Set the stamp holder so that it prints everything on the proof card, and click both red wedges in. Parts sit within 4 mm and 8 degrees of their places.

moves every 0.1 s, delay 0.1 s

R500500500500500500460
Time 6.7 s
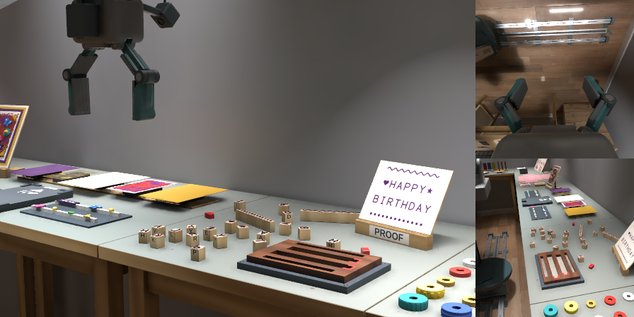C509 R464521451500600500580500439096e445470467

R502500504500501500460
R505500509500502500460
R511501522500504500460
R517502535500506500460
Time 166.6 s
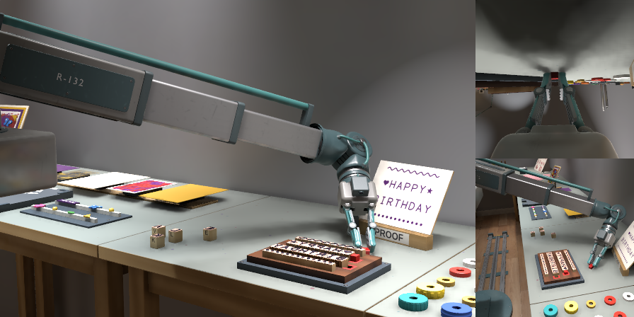C509 R559593572501564423600500502013e537549605

hold
R500498500
R500491500
R500481500
R500470499501499500500
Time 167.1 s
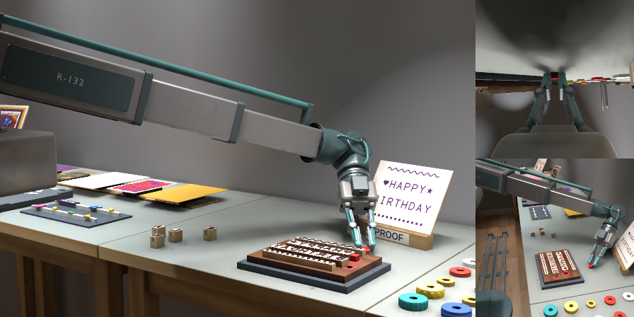C509 R559592572501564423600500502012e537549605

R499463496504497500500
R498466488512493501500
R496474479521488502500
R494487466534481505500
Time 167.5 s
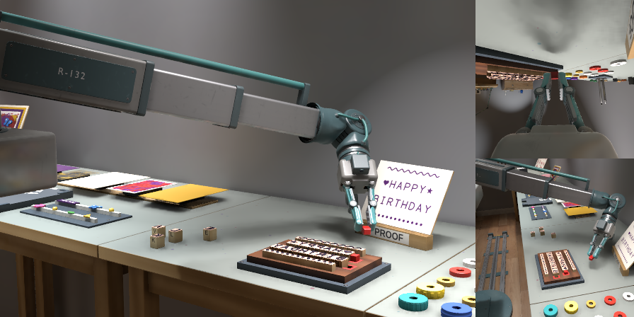C509 R559580571504568427600500505012e535536601

R491496456544475509500
R489500450550471514500
R488501448552470519500
R488500447551469524500
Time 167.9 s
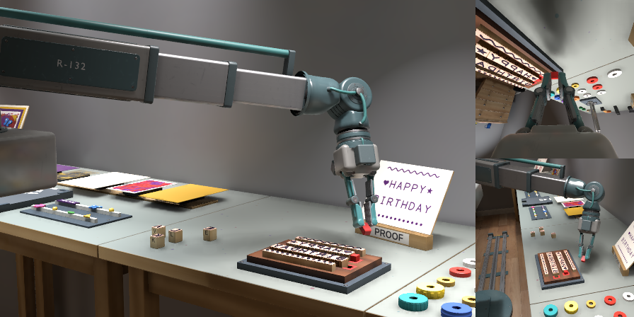C509 R556578557508595469595502532013e528521568

R488499447549469529500
R488498451543471531500
R489500456536474530500
R491506467525480525500
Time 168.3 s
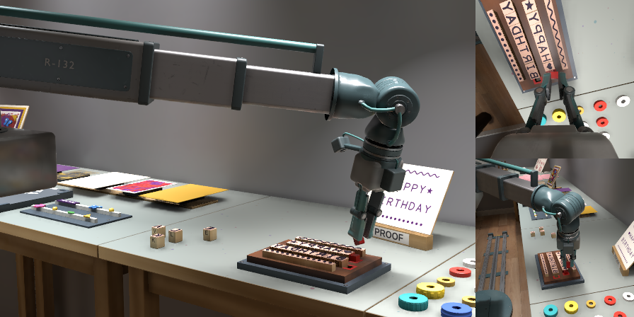C509 R552577538477594525576501565012e540521524

R493512477516486518500
R496515489508492510500
R498515496
R500511499
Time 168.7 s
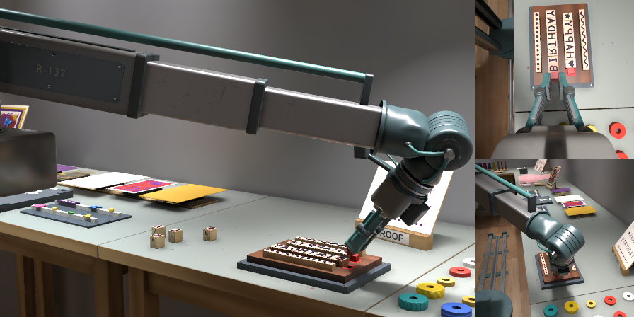C509 R549581529450577539561499579012e553532509

R500508500
hold
hold
hold
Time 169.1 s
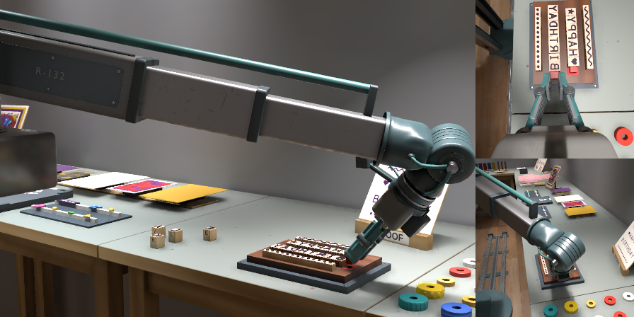C509 R549584528449577539560499580012e554535508

hold
R499502501
R498504502
R498505502
R499506501
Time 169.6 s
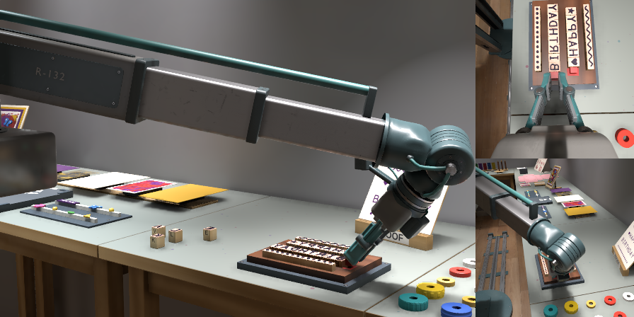C509 R549585529449577539561500580012e553536509

R500505500
R500505499500500501510
R501503499500500501505
hold
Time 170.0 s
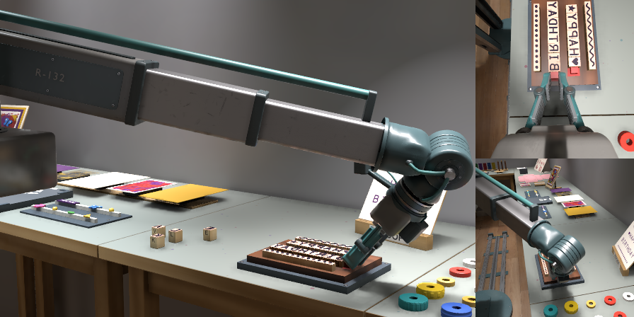C509 R548586529449576539561500580017e553537509

hold
hold
hold
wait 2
R499497501497500496500
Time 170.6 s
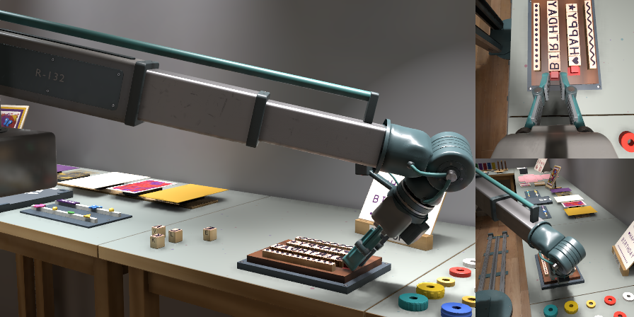C509 R549587529448576539561500580018e554538509

R499494501493500491500
R498492502486500481500
R497493501479500473483
R496495502475500468500
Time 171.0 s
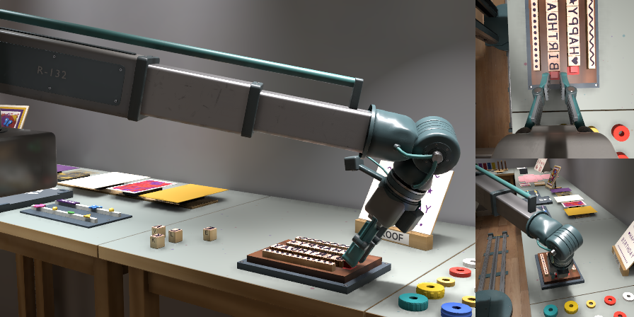C509 R548585529460586531561500580018e549533512

R497498502475500468500
R498499501480500474500
R499500500486500481500
R500502500492500490500
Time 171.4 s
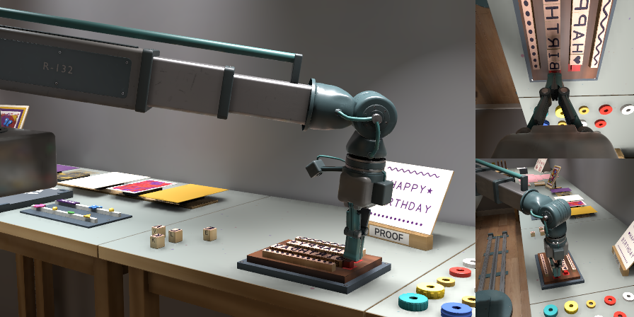C509 R547584530493600505561500579000e528524526

R500505501
R500508501499500499500
R500509500
R500509500
